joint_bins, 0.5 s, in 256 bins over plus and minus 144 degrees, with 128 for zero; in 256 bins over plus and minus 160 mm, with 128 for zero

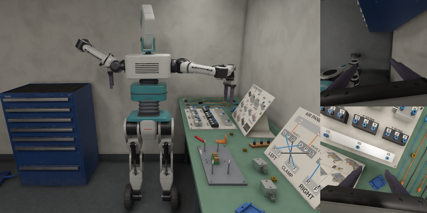R joints 99 125 -99 102 -96 90 -126, 157 -641 124, 0 0 -100, 97 22 0, 87. L joints -10 122 4 123 -66 68 -48, 345 370 210, 0 0 -100, 98 17 0, 128. Torso joints 393. Base. Camera -1604 -157 602, 96 4 -29, 4 -100 -2

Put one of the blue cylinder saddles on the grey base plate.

128 124 127 122 129 127 135 172 128 128 128 128 128 128 128 255 128 128 128 128
